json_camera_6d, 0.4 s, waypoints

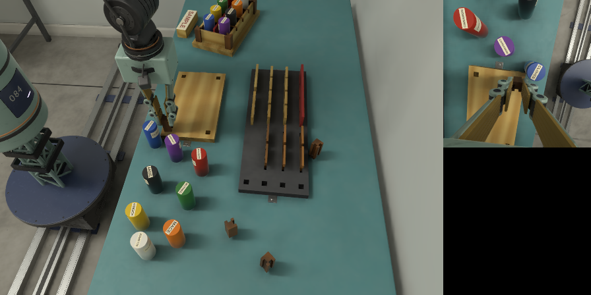R -159 -88 946, 6 57 82, -99 -7 12, 21. Camera 775, -5 -57 -82
{"arm": {"position": [-0.159, -0.088, 0.946], "rotation": [-0.123, 0.815, -0.565, -0.991, -0.068, 0.117], "gripper": 0.021}}

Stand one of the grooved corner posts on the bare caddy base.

{"arm": {"position": [-0.159, -0.082, 0.955], "rotation": [-0.123, 0.815, -0.567, -0.991, -0.068, 0.117], "gripper": 0.011}}
